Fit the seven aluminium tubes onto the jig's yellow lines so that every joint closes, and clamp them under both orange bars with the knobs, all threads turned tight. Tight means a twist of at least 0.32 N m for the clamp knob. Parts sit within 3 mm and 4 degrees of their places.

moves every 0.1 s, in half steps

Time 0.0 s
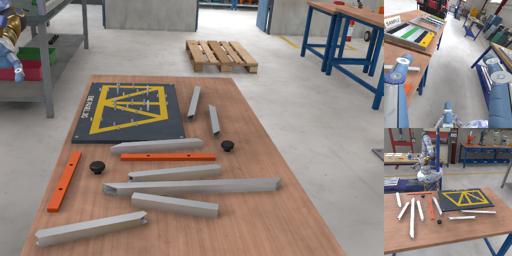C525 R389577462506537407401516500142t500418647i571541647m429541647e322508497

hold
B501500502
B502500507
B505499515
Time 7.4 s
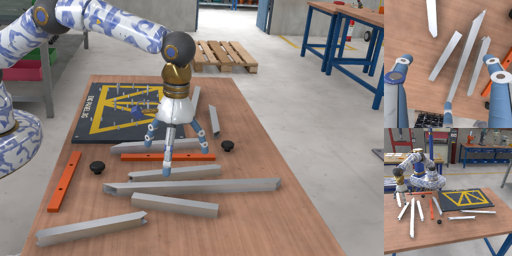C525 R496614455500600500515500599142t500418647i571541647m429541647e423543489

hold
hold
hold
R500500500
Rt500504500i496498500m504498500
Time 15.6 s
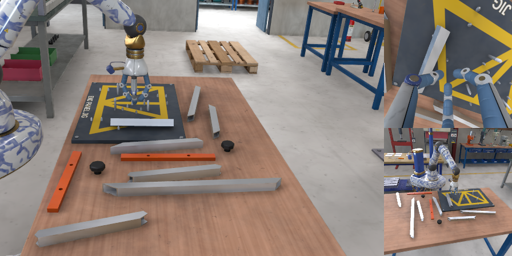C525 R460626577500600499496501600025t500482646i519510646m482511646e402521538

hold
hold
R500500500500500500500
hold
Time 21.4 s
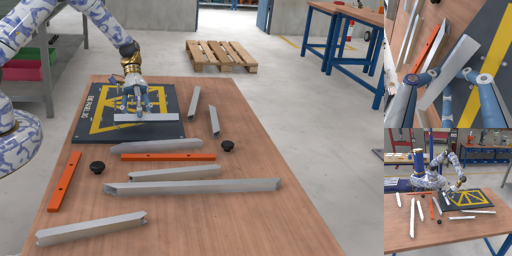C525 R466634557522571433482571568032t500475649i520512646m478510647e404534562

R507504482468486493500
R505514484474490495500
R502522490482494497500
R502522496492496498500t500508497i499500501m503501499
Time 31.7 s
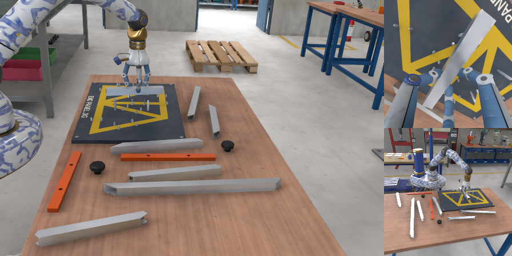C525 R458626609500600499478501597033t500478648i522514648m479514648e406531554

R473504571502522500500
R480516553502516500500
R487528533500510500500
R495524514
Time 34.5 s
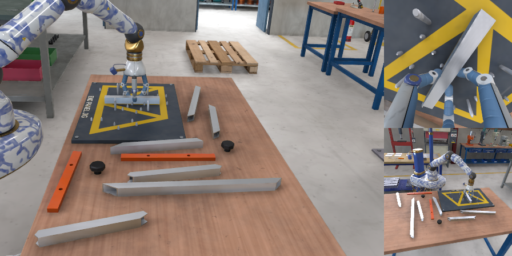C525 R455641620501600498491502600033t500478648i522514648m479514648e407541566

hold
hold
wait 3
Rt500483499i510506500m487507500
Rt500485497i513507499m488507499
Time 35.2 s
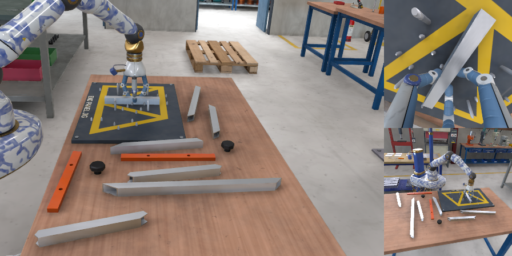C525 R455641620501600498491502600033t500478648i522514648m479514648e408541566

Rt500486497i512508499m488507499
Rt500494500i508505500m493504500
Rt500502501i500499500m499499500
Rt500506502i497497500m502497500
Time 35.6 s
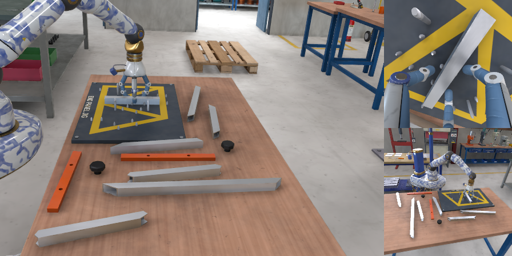C525 R455641620501600498491502600062t500463646i534521647m467521647e408541566

Rt500506501
hold
hold
hold
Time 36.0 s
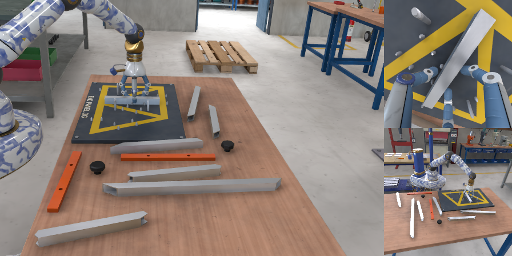C525 R455641620501600498491502600053t500469647i531518647m469518647e408541566

R500478500t500495500
R500456498
R502442492
R507438480
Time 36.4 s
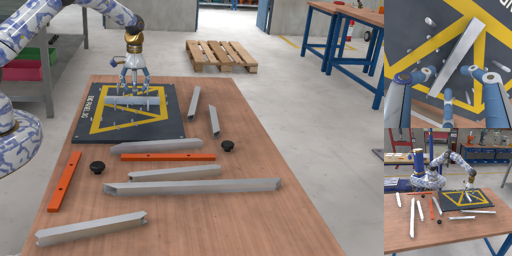C525 R455632619501600498491502600056t500464647i531518647m469518647e406537564

R516458447500498500500
R526484417500496502500
R532496401500496502500
R534500398500496502500
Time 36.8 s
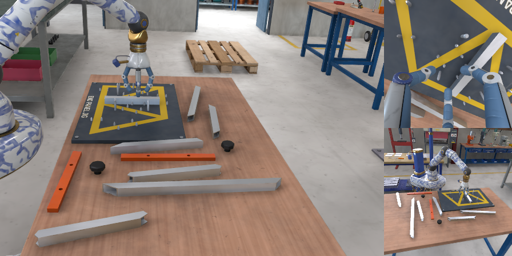C525 R461628600501600499488502599056t500464647i531518647m469518647e406530554

R532500399500496500500
R534500398498496500500
R533498396498494500500
R533498396
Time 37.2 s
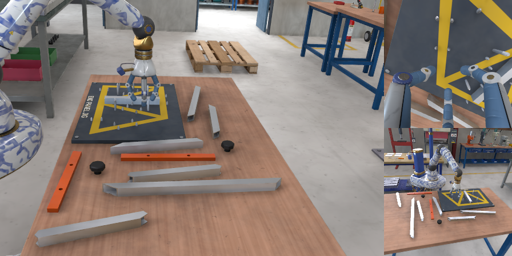C525 R468628577501600499484501599056t500464647i531518647m469518647e407525542

R533500396500496502500
R534500398500496502500
R533500396500496500500
R532500399500496500500
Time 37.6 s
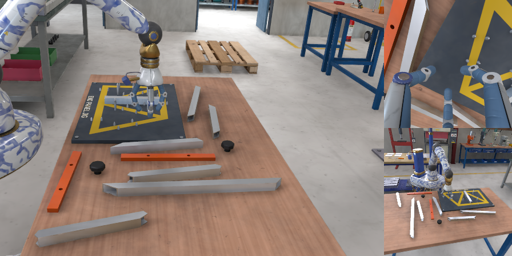C525 R474628557500600499482501598056t500464647i531518647m469518647e409523532

R532500399500496500500
R534500398498496500500
R533498396498496498500
R534500398500496498500
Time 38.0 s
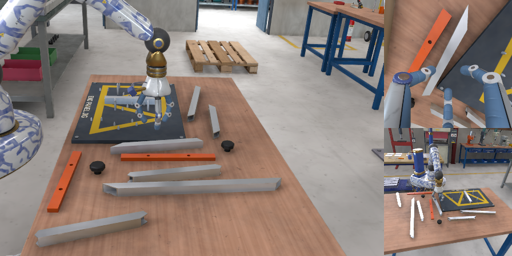C525 R482628531500600499478501598056t500464647i531518647m469518647e411524522

R534500398500496500500
R534500398500496500500
R532500399500496500500
R532500399500496500500
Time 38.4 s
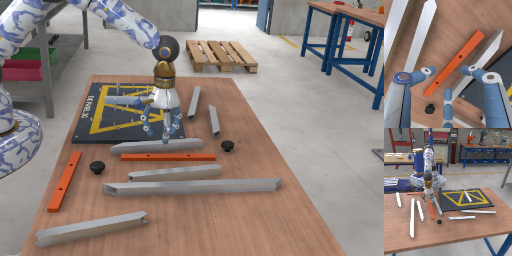C525 R489628508499600500475500597056t500464647i531518647m469518647e416528512

R530504407500496498500
R526510417500496498500
R521518437
R514526457
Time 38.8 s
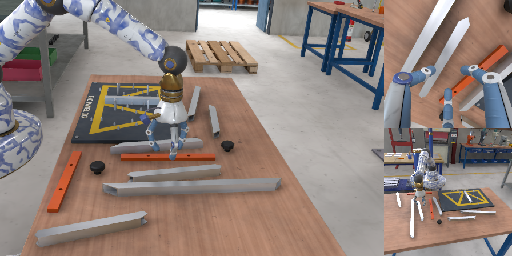C525 R494631492500600501473499596056t500464647i531518647m469518647e420534504

R507524478
R504520492
R502510498
hold
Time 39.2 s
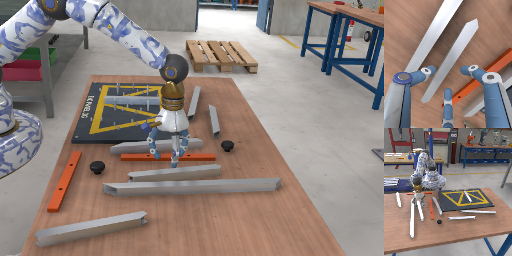C525 R494635490500600500473500596056t500464647i531518647m469518647e422536502

hold
R500500500500498500500
R500500500
hold
hold
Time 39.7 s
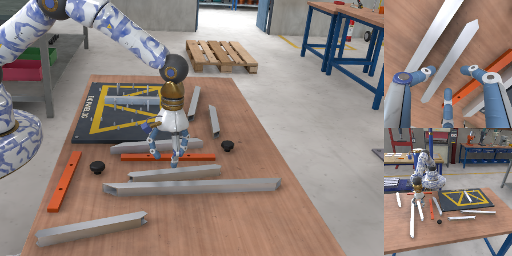C525 R494635490500600500472500596056t500464647i531518647m469518647e422536502

R494516496
R488532495
R490538494
R494536496
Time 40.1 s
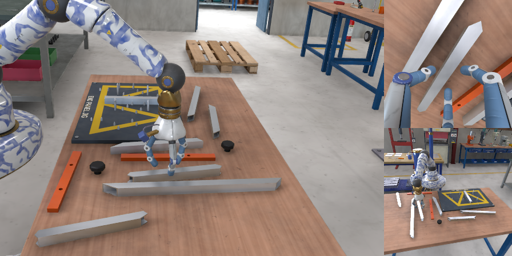C525 R493641489500600501472499596056t500464647i531518647m469518647e423537501

R498528500
R500518500
R500510500
hold
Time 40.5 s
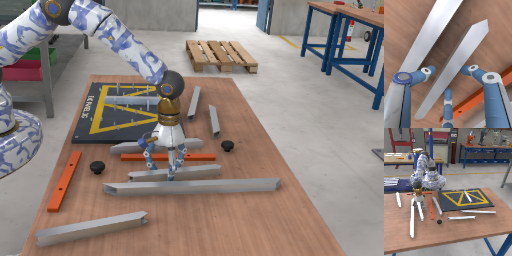C525 R492645489500600500472499596056t500464647i531518647m469518647e425539501

hold
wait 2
Rt500517500i488493500m511493500
hold
hold
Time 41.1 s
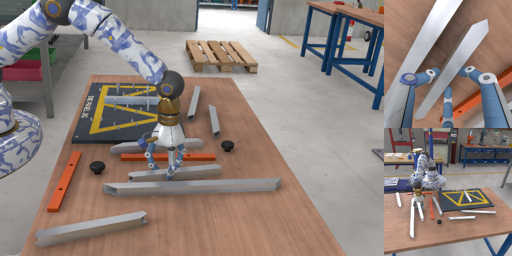C525 R493645489500600500472500596037t500476648i524514647m476514647e425539501

Rt500508498i495496499m505497499
Rt500511496i492494497m508495497
Rt500514495i489491496m511492496
Rt500516493i487489494m513490494
Rt500518491i485486492m515488493
Rt500520490i484484491m516486492
Rt500522488i484483490m517485490
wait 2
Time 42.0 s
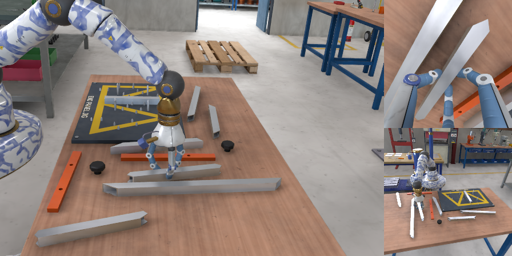C525 R493645489500600500472500596032t500479647i521514647m479514647e425539501

R500478500
R498454500
R498436504
R497428512
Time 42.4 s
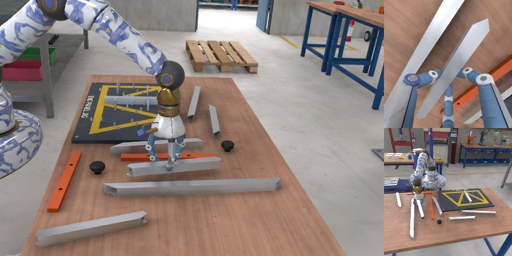C525 R492637489500600500472500596032t500478647i521513647m480514647e422536502

R488434535500496500500
R479450561500494500500
R472474583500492500500
R466490598500490500500
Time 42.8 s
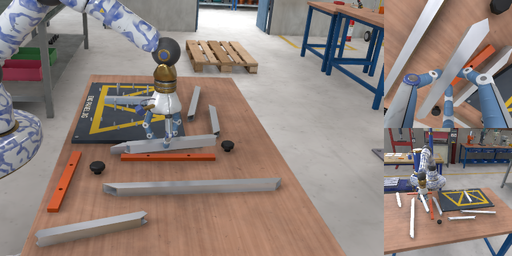C525 R488626501500600500468500595032t500478647i521513647m480514647e415528508

R462498600500490500500
R462498602500490500500
R465498604500490502500
R465498604500490502500
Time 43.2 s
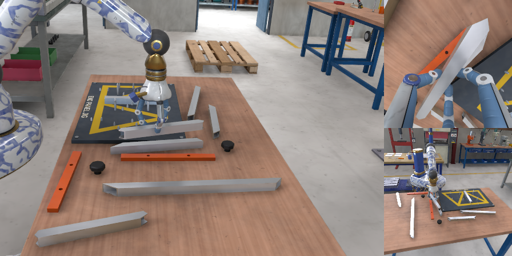C525 R481626521500600500462501592032t500478647i521513647m480514647e410523517

R464500602502490500500
R462498602502490500500
R462498602500492500500
R464498602500490500500
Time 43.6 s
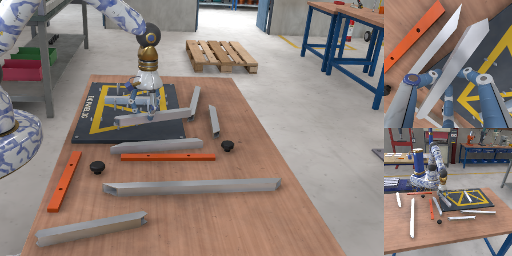C525 R473627547500600499454501589032t500478647i521513647m480514647e407521525

R464498602502490500500
R464498600502490500500
R464498602500490500500
R465498604500490500500
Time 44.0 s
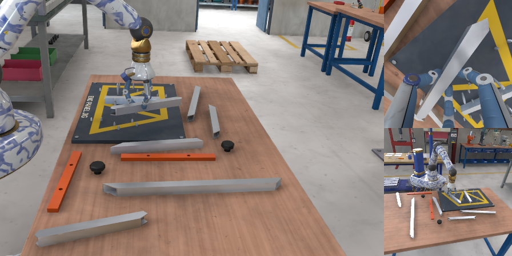C525 R465627570500600499447501585032t500478647i521513647m480514647e406522534

R462498602502490500500
R464498600502490500500
R464498602502490500500
R462500602502490500500
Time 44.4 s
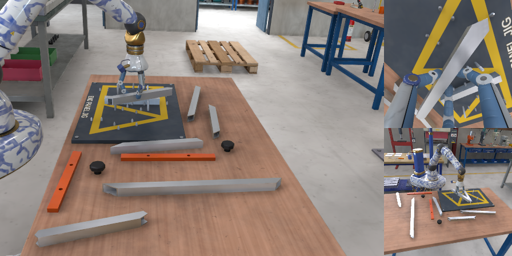C525 R457627593500600499441500581031t500478647i521513647m480514647e405525544

R464498600500492500500
R464498602500492500500
R464498602502490500500
R464498600502490500500
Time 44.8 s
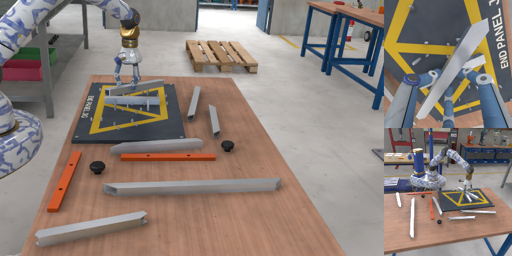C525 R451627613500600499436501577031t500478647i521513647m480514647e406531556

R466498592502490500500
R470500583502492500500
R477500567502494500500
R482502551502496498500
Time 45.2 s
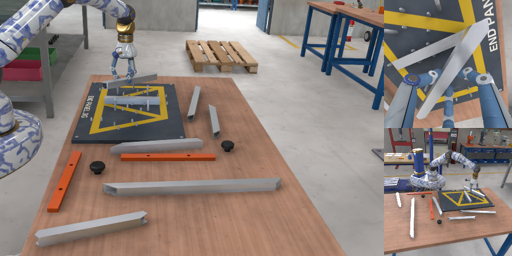C525 R443627634499600499431500572031t500478647i521513647m480514647e405540567

R488506535502496498500
R493506518
R498502506
hold
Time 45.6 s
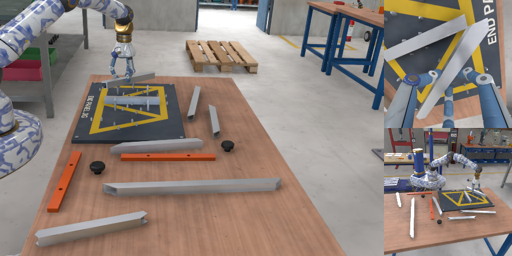C525 R442628639500600500430500571031t500478647i521513647m480514647e405543571

hold
hold
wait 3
R510504504502502500500
R518510507504504498500
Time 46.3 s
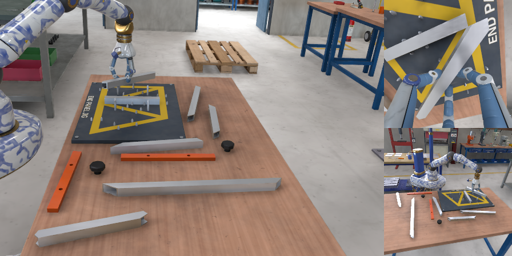C525 R443629640500600500430500571031t500478647i521513647m480514647e405544571

R514518505502504498500
R504522500
R500518500
R502510500
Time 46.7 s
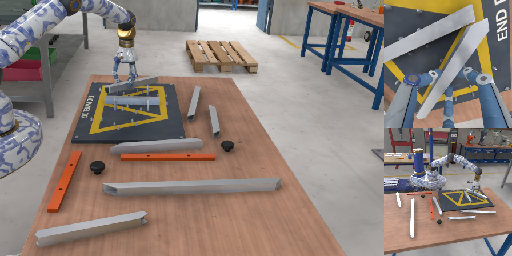C525 R444633641501600501431500573031t500478647i521513647m480514647e406546572

R500504500
hold
hold
hold
hold
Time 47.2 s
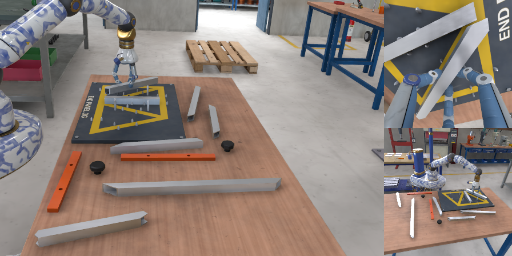C525 R444634641501600501431500573031t500478647i521513647m480514647e406546572

R500500498
R500504498
R500506498
R500508498502502498500
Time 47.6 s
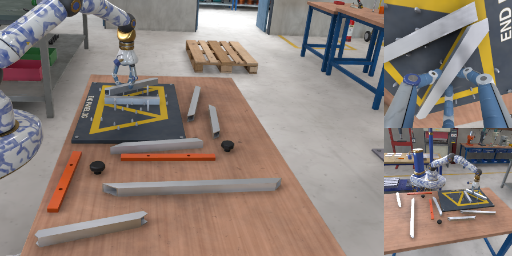C525 R444636640501600501431500573031t500478647i521513647m480514647e406547572

R502508498
R500508496
R500508496
R500508498
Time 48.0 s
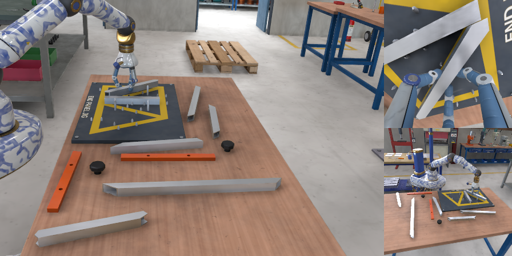C525 R445638640502600502432500573031t500478647i521513647m480514647e407546572

R500508500
R500508500
R500508500
R500508498
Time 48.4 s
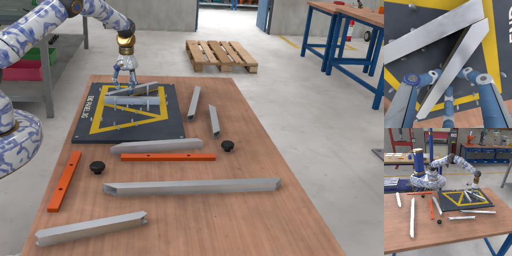C525 R445641640502600502432500573031t500478647i521513647m480514647e407547572

R500508500
R500504500
hold
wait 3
Rt500488500i510506500m488507500
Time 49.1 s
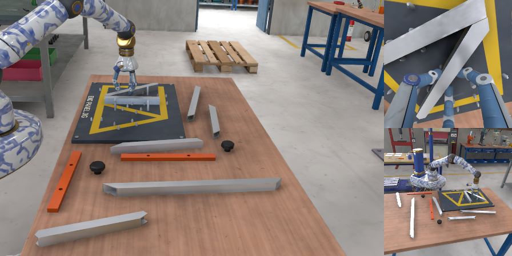C525 R445642640502600502432500573032t500478647i522513647m480514647e407548573

Rt500483499i512507500m489506499
Rt500484498i512507499m489506498
R500500500t500492499i509505499m491505499
R500502500t500503501i501501500m497501501
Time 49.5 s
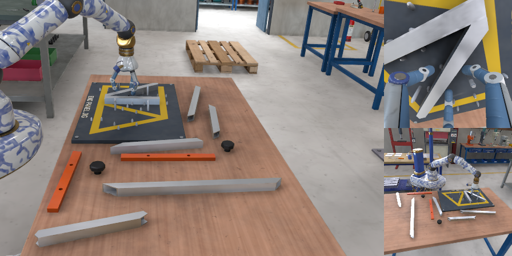C525 R445641640502600502432500573060t500462645i533520646m468520645e407548573

Rt500507501i498499500m500498501
Ri497498501m502497501
Rt500504500i498498500
hold
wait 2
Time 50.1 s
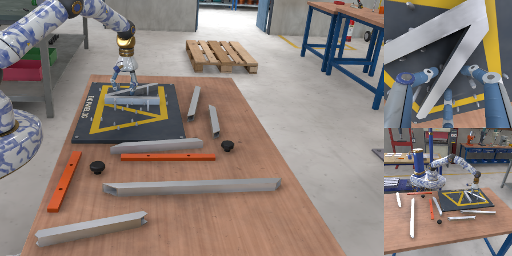C525 R445642640502600502432500573053t500470646i531518646m469518647e407548573

R500472500t500494500
R500442498
R502424492502506500500
R507422484502516500500
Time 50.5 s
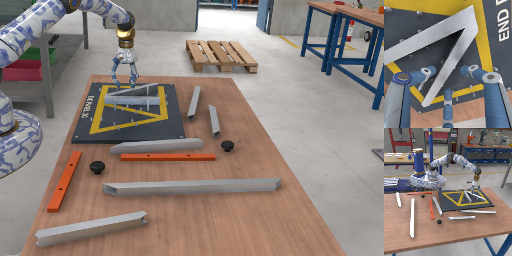C525 R445631639502600503433499574056t500464646i531518646m469518647e405543570

R520444457506540500500
R533470428512568501500
R538488412514582501500
R540496408516584503500
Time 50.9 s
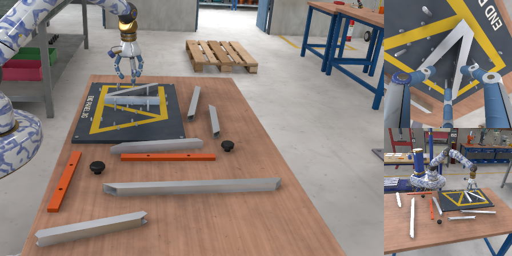C525 R451623625505599509473493596056t500464646i531518646m469518647e403531559

R538498410516584503500
R540500410516584503500
R540500410518584505500
R540500408518586505500
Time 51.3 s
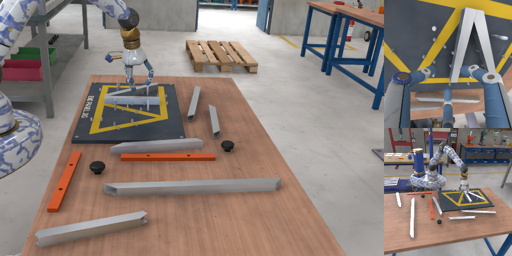C525 R460623606511598518536479591056t500464646i531518646m469518647e399522547

R540500408518584505500
R538498412520582507500
R538498412522582507500
R538500410524582507500
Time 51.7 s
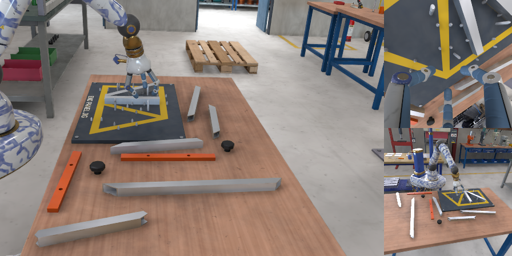C525 R467623588519595523580471553056t500464646i531518646m469518647e396517539

R538502410524580507500
R540500410524578507500
R538500410526578507500
R538500412528578507500
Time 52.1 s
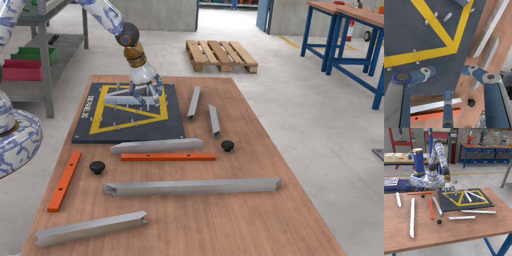C525 R477623565532591527594473482056t500464646i531518646m469518647e395515532

R538500410530578507500
R538500410532578507500
R536502410534578507500
R538502412534576507500
